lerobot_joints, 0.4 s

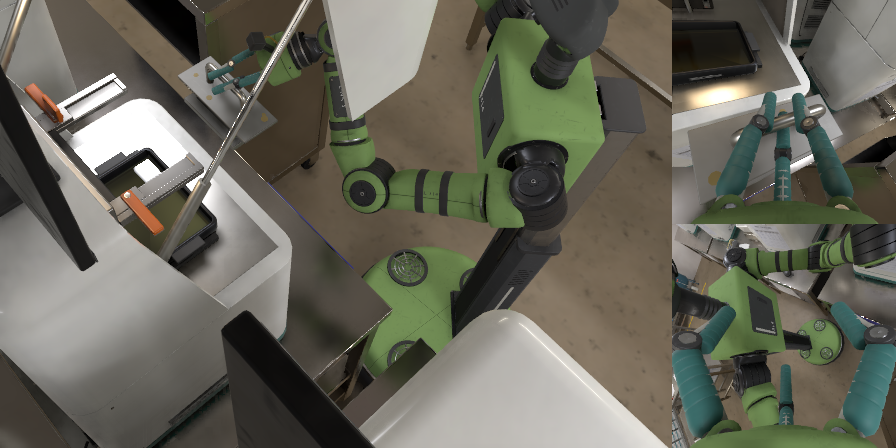R joints 113 56 -54 94 -26 97 -22, 307 -152 711, -20 78 -59, 98 18 -9, 102. L joints 64 -9 -39 91 -18 -104 -94, 638 21 528, 88 23 -41, 45 -64 62, 21. Torso joints 876. Camera 489 849 1538, -6 -48 -87, -100 -3 9
{"right_j1.pos": 112.6, "right_j2.pos": 56.1, "right_j3.pos": -54.1, "right_j4.pos": 94.4, "right_j5.pos": -26.2, "right_j6.pos": 97.4, "right_j7.pos": -21.6, "right_grip.pos": 100, "left_j1.pos": 64.5, "left_j2.pos": -9.0, "left_j3.pos": -39.5, "left_j4.pos": 91.0, "left_j5.pos": -18.1, "left_j6.pos": -104.3, "left_j7.pos": -93.8, "left_grip.pos": 21, "t1.pos": 875.8}

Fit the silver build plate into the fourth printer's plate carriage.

{"right_j1.pos": 112.7, "right_j2.pos": 56.3, "right_j3.pos": -54.0, "right_j4.pos": 94.8, "right_j5.pos": -26.0, "right_j6.pos": 97.3, "right_j7.pos": -21.5, "right_grip.pos": 100, "left_j1.pos": 70.9, "left_j2.pos": -2.7, "left_j3.pos": -31.1, "left_j4.pos": 90.0, "left_j5.pos": -10.1, "left_j6.pos": -101.5, "left_j7.pos": -102.0, "left_grip.pos": 0, "t1.pos": 876.1}
